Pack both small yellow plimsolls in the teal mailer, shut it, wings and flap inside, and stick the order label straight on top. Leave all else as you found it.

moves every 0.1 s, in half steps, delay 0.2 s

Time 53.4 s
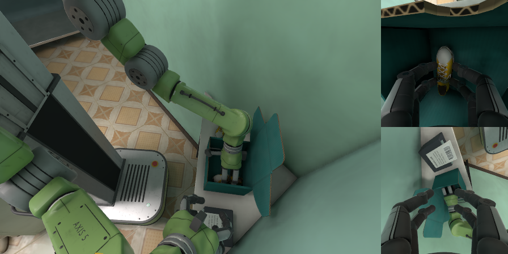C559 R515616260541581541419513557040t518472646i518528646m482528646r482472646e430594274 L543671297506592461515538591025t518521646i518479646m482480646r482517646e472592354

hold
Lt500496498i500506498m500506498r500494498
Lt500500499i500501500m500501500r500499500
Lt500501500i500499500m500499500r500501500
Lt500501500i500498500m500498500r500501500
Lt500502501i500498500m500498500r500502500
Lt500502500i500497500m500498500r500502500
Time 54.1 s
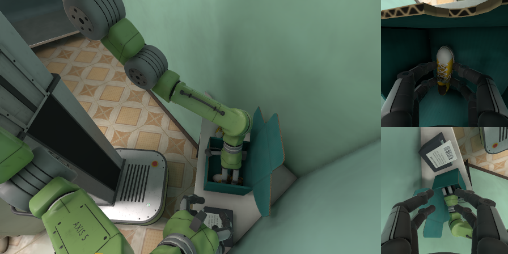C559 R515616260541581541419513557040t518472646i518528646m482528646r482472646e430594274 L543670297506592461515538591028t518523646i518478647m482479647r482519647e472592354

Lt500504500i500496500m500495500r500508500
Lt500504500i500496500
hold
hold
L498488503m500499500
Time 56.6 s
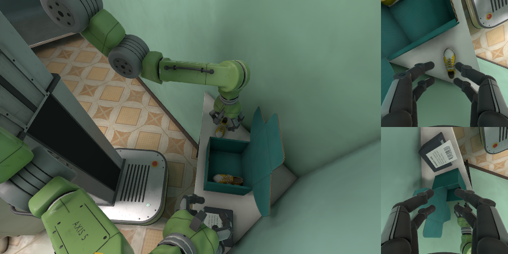C559 R515616260541582541419513557040t518472646i518528646m482528646r482472646e430593274 L541651347515599507416509553039t518528647i518472647m482472647r482528647e458592365

L498506509
hold
hold
hold
hold
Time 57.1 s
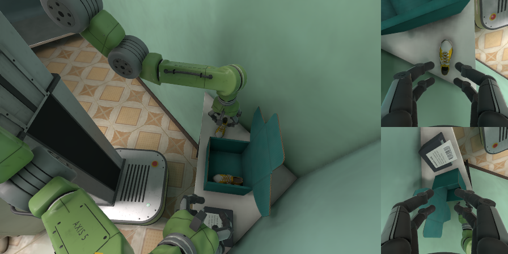C559 R515616260541582541419513557040t518472646i518528646m482528646r482472646e430593274 L542654353515598513409509540039t518528647i518472647m482472647r482528647e458593365

L498514499
L498532499
L497544498499500502500
L497550498
L498546499
L500538500
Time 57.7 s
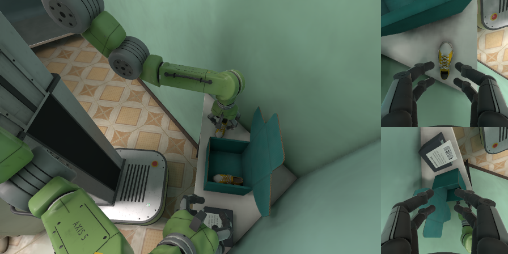C559 R515616260541582541419513557040t518472646i518528646m482528646r482472646e430593274 L541660352515598513409509540039t518528647i518472647m482472647r482528647e458594365

L500530500
L499524502
L497514500
hold
hold
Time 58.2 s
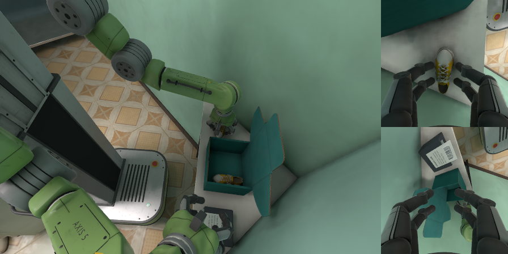C559 R515616260541582541419513557040t518472646i518528646m482528646r482472646e430593274 L542671352515598513409508540039t518528647i518472647m482472647r482528647e459595365

hold
Lt500495500i500505500m500505500r500494500
hold
Lt500495500i500505500m500505500r500494500
Lt500495500i500505500m500505500r500494500
Lt500499500i500500499m500505500r500494500
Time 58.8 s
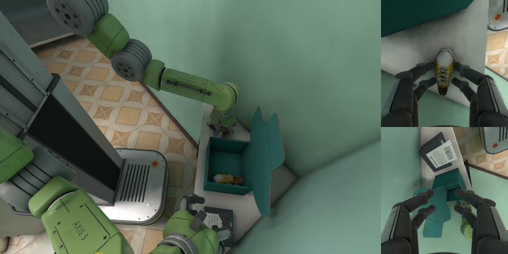C559 R515616260541582541419513557040t518472646i518528646m482528646r482472646e430593274 L541671352515598512409509540032t518524647i518476647m482476647r482523647e459596365

Lm500501500r500494500
Lr500494500
Lt500496499i500503500m500504499r500497499
Lt500493498i500509499m500510497r500492497
Lt500490497i500514497m500516495r500488495
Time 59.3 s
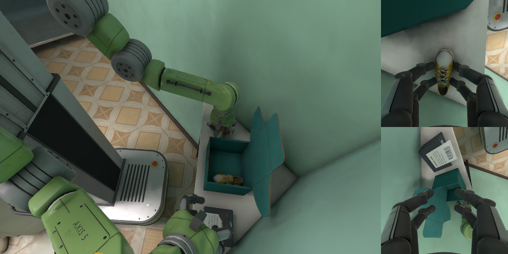C559 R515616260541582541419513557040t518472646i518528646m482528646r482472646e430593274 L541671352515598512409509540031t518522647i518476646m482477647r482516647e459595365

L499488502t500490497i500514496r500487494
L500468500r500487494
L499444494502510501500i500512496
L496424485502528501500r500488495
L497416478502542504500
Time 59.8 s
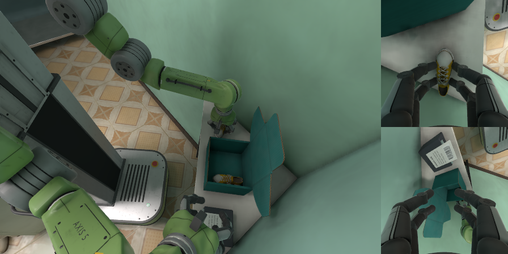C559 R515616260541582541419513557040t518472646i518528646m482528646r482472646e430593274 L542667352515598512409508541025t519520647i518478646m482480647r482515646e459595365

L497416473502552504500
L496424465502556504500
L496436455504556505500
L496452445505556504500
L496468435503556502500
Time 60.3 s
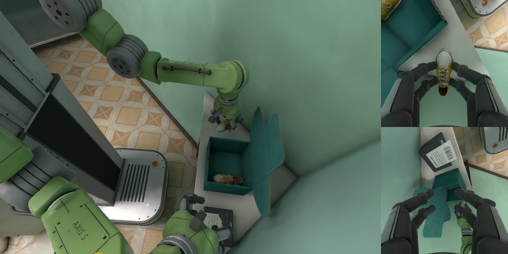C559 R515616260541582541419513557040t518472646i518528646m482528646r482472646e430593274 L541645343516598507438505579025t519520646i518478646m482480647r482515646e458591363

L495482426502556501500
L494492418502556501500
L493500415503554500500
L494502418503550500500
L494504431502542501500
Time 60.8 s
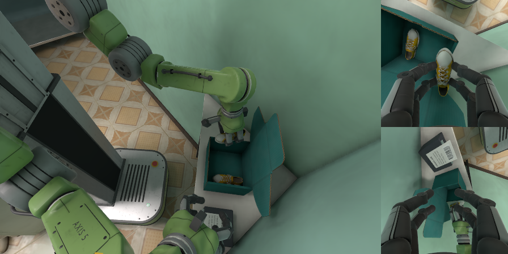C559 R515616260541582541419513557040t518472646i518528646m482528646r482472646e430593274 L540640324517598502481501598025t519520646i518478646m482480647r482515646e461590359

L495502449500532500500
L495500469500520500500
Li500513495r500489496
hold
L498498503498500499500
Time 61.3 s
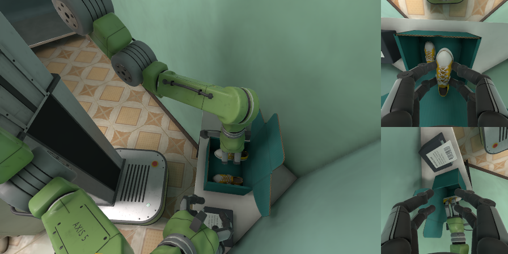C559 R515616259541582541419513557040t518472646i518528646m482528646r482472646e430593274 L539641310517598499512499599025t519520646i518478646m482480647r482515646e465589353

L499498502
hold
L499510502
L497532500
L496552502
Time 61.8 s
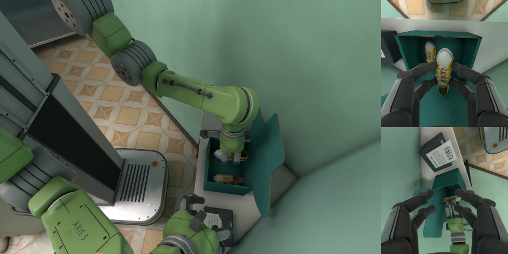C559 R515616260541581541419513557040t518472646i518528646m482528646r482472646e430593274 L539641310518598498512500599025t519520647i518479646m482480646r482515646e464589353

L494566501
L494570501e496520502
L494568501e497518500
Re501502498 L494558501e500514500
L496548499
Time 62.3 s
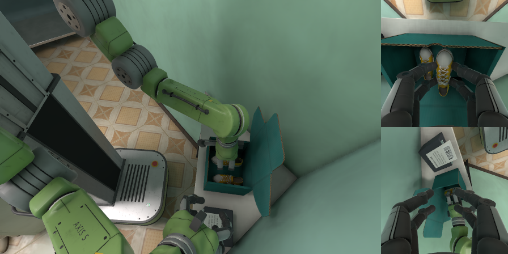C559 R515616260541581541419513557040t518472646i518528646m482528646r482472646e430594274 L539658310517598498512500599025t519520647i518479646m482480646r482515646e464592353

L496542502
L497532500
L496522502
hold
hold
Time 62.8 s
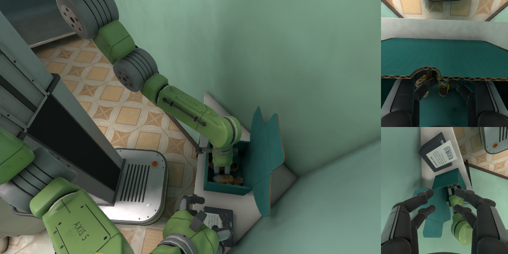C559 R515616260541581541419513557040t518472646i518528646m482528646r482472646e430594274 L538670309517598498512500599025t519520647i518479646m482480646r482515646e464594353

L499498502
hold
Lt500496498i500506498m500506498r500495498
Lt500499500i500501500m500501500r500499500
Lt500501500i500499500m500499500r500501500
Lt500501500i500499500m500498500r500501500
Lt500502500i500498500m500498500r500502500
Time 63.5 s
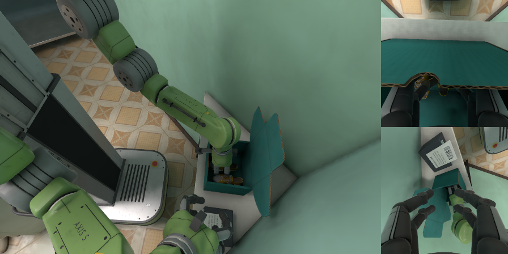C559 R515616260541581541419513557040t518472646i518528646m482528646r482472646e430594274 L538670309518598498512500599027t519521647i518478646m482480647r482517647e464595353

Lt500502500i500498500m500498500r500502500
Lt500506500i500493500m500494500r500510500
Lt500504500i500494501
Li500497501
Li500501500
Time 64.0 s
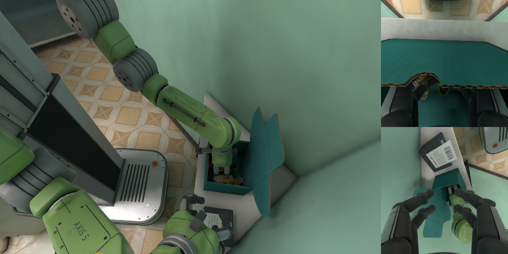C559 R515616260541581541419513557040t518472646i518528646m482528646r482472646e430594274 L538670309518598498512500599038t519527647i518473646m482475647r482523647e464595353

L499486502
L502464501i500501500
L503436502
L503408502
L503396512501510498500
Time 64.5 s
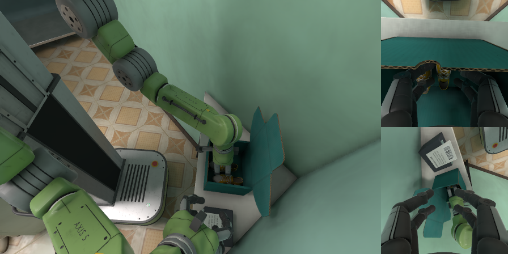C559 R515616260541581541419513557040t518472646i518528646m482528646r482472646e430594274 L538665309518598498512500599039t519528647i518472647m482472647r482528647e464594353

L506398529502526497500
L506414542506542495500
L505430551508552493500
L505440554507556490500
L508444553507556490500
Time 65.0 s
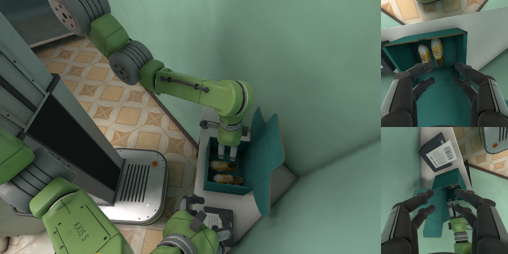C559 R515616260541581541419513557040t518472646i518528646m482528646r482472646e430594274 L540640316521598496534497594039t519528647i518472647m482472647r482528647e462591356

R506492505496498499500 L512446551509556492500
R520482510487494498500 L519448549510556490500
R542474517474490495500 L524450545511556488500
R568472523465484494500e517496490 L531452543510556487500e522502507
R587478530458480493500 L538456536510556487500
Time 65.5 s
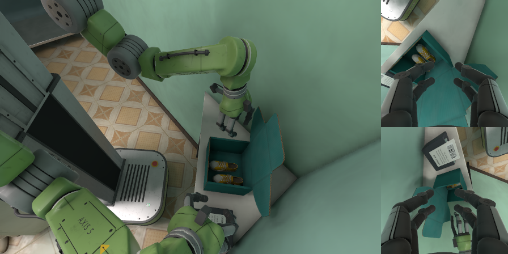C559 R518614261541584536417517553040t518472646i518528646m482528646r482472646e431594273 L544625330526596490576486563039t519528647i518472647m482472647r482528647e459591362

R602490534454478495500 L546464529512556487500
R607502534454478498500 L552472521512554487500
R602512531458480499500 L552480514511550486500
R584512525464482498500 L547484507510542487500
R560510517473486500500 L534488505507532490500
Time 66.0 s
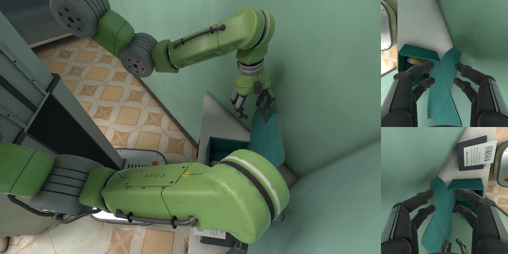C559 R544611268539592509410536525040t518472646i518528646m482528646r482472646e449590270 L556616337531594485595471516039t519528647i518472647m482472647r482528647e468590363

R533506509483492500500 L519492504505520494500
R512502504
L498498499
hold
hold
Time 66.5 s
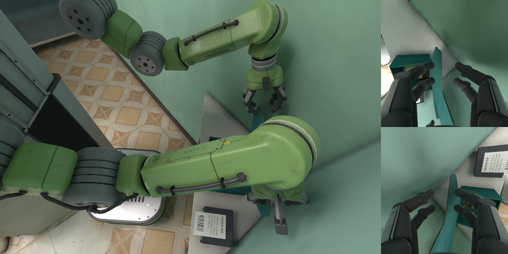C559 R556614271539592496408539511040t518472646i518528646m482528646r482472646e461587272 L563614338533593482594465494039t519528647i518472647m482472647r482528647e474588363

hold
R497512500t500502500i500498500m500498500r500502500 L498510499t500496500i500503500m500503500r500497500
R497522500t500504500i500495500m500495500r500505500 L500520497500502500500t500494500i500506500m500506500r500494500
R498526499t500504500 L499524494t500494500
R498524499t500504500i500495500m500495500r500505500 L498524496t500494500i500506500m500506500r500494500
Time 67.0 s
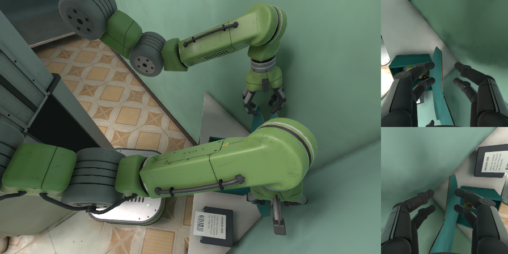C559 R555616271539592496409539511038t518473646i518527646m482527646r482473646e460588272 L563616338533593483594465494036t519525647i518473647m482473647r482526647e474588363

R497524500t500504500i500495500m500495500r500505500 L498524496t500494500i500506500m500506500r500494500
R497522500t500504500i500495500m500495500r500505500 L498520496500500500500t500494500i500506500m500506500r500494500
R497520500t500504500i500495500m500495500r500505500 L497518498t500494500i500506500m500506500r500494500
R497518500t500504500i500495500m500495500r500505500 L498516499t500494500i500506500m500506500r500494500
R497516500t500504500i500495500m500495500r500505500 L498518499t500494500i500506500m500506500r500494500
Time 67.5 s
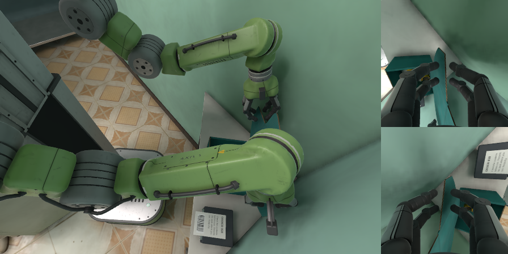C559 R555623271539592496409539511022t518481646i518518646m482518646r482482646e458591272 L564622337533593482594466493015t519515647i518483647m482483647r482516647e472591363

R497514500t500504500i500495500m500495500r500505500 L497516498t500494500i500506500m500506500r500494500
R497510500t500504500i500495500m500495500r500505500 Lt500494500i500506500m500506500r500494500
Rt500504500i500495500m500495500r500505500 Lt500495500i500506500m500506500r500494500
Rt500504500i500495500m500495500r500505500 L499500502t500498499i500502499m500502499r500498499
Rt500504500i500495500m500495500r500505500 Lt500495497i500507496m500507496r500494497
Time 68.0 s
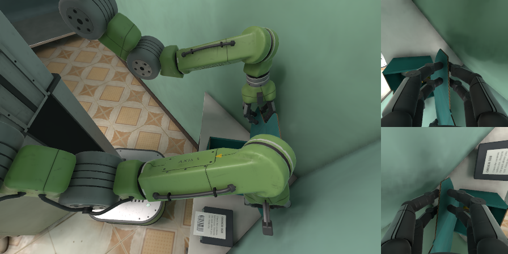C559 R555626271539592496409539511009t518487646i518512647m482512647r482488647e457592272 L563626336533593482594466493001t519507648i518490647m482490647r482509647e471592363

Rt500504500i500495500m500495500r500501500 Lt500493496i500510495m500509495r500492496
Rt500504501i500499500m500499500r500500499 Li500509496
Rt500502499i500496498m500496498r500505498 Lm500508497
Rt500505497i500491496m500491496r500511496
Rm500491496r500511496
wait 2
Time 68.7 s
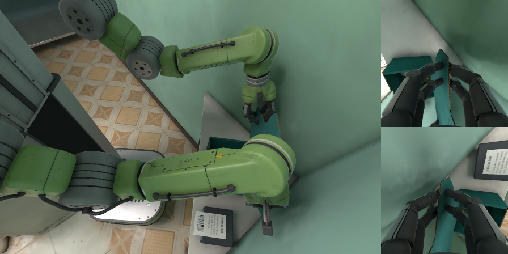C559 R555626271539592496409539511000t518491646i518507647m482507647r482491647e457592272 L564626336533593482594466493000t519506647i518491646m482492646r482507646e471592363

hold
hold
R497496500
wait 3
R493496500500510500500 L493498500500490500500
R488496503500522500500 L486498499500476500500
R481498508500536503500 L480498497500464503500
R477498510501548506500 L475496497499454504500
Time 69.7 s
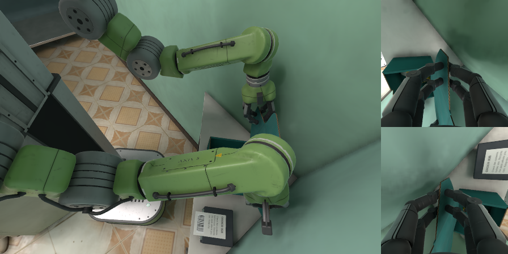C559 R555626271538592495409539514000t518491646i518507647m482507646r482492647e457592272 L563626336533593483594466496000t518506647i518491646m482492646r482507646e471592363

R476498512504554511500 L475498494497448510500
R479498514509556514500i500494497r500508497 L476498492496448515500
R482498517512556517500 L478498489494448518500i500507497r500495498
R483498520514554518500 L478498486491448518500
R484496521517554518500t500507497i500496498r500506497 L479498484488448519500
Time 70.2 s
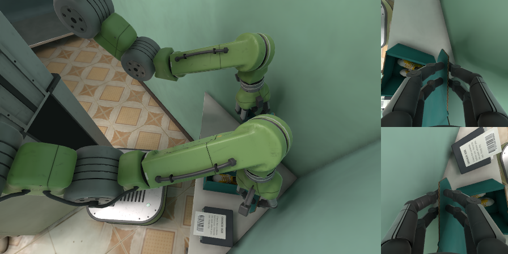C559 R549626273527595484421531552000t518490647i518505646m482508647r482493646e459590275 L557626336531595496590473535000t519507647i518492646m482491647r482506646e469591361

R484496521519554514500 L478498483487448518500
R486496522520554513500 L479496482484450515500
R488498523522554511500 L482498481482450514500
R490498523521554508500 L486498479480450513500
R492498524522554507500 L488498479482450511500
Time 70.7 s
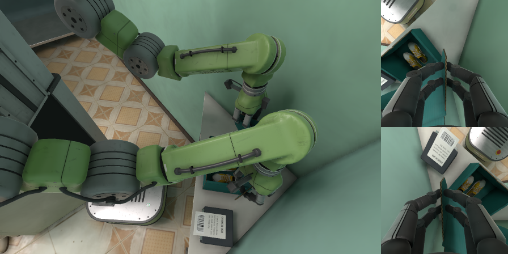C559 R545626279505600493458509590000t518491646i518505646m482507647r482493646e469586275 L551626331516599496562494579000t519507647i518492646m482492646r482507646e472585359

R495498524520554503500 L490498477484448508500
R495498524516554499500 L488500476486448502500
R485504524510548487500 L478506479487454490500
R472514521502538474500 L468514486491462476500
R459526515498520459500 L456526495493478460500
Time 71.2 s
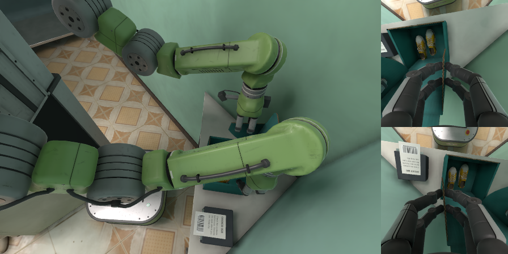C559 R544626285502600508503492600000t518491646i518506646m482507647r482492646e469588274 L549626326513598488523509597000t519506646i518492647m482492646r482507646e471584359

R450536510495506446500 L450538503492494447500
R451542506493502442500 L451544506491500441500
R458548506493500442500 L457550508493500442500
R468550503493498442500 L465552507495502444500
R473548503492498447500 L472550507496504445500
